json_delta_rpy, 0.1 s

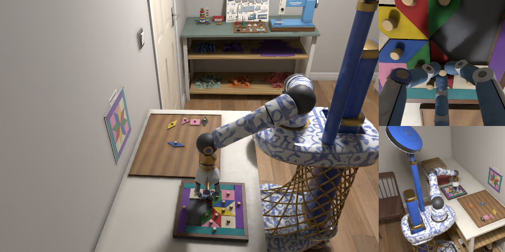R 420 384 833, 0 0 -100, 88 -47 0, 7, tips 0 -11 147, 11 6 146, -10 5 146. Base. Camera 377 1150 1717, 10 -80 -59, -99 -9 -5

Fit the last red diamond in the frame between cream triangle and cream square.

{"arm": {"thumb": {"thumb_x": 0.0, "thumb_y": -1.1, "thumb_z": 1.0}, "index": {"index_x": 2.0, "index_y": 0.1, "index_z": 0.0}, "middle": {"middle_x": -2.2, "middle_y": 0.1, "middle_z": 0.1}}}
